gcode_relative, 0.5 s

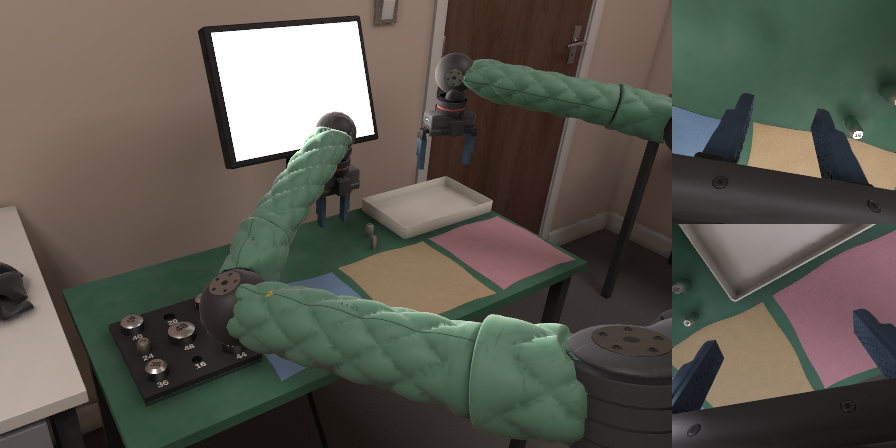R 893 29 202, 0 0 -100, 0 -100 0, 110. L 878 308 92, 0 0 -100, 26 -96 0, 49. Base. Camera -249 696 727, 83 -29 -48, -31 -95 4

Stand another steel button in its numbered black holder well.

T2 G91 G1 X34.1 Y-78.9 Z-0.7
